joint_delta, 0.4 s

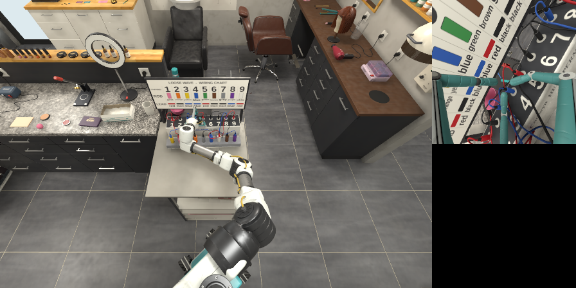R joints 38 35 -44 72 -14 -73 -96, 757 -533 1055, 56 -69 -45, -31 33 -89, 28, tips 0 -21 168, 18 10 167, -18 10 167. Torso joints 532. Base. Head -42 57. Camera 28 -56 2043, 40 -35 -85, -66 -75 0

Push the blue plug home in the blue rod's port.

R472551509670533393408519t500489503i509505503m491505503 B500500500 E500500
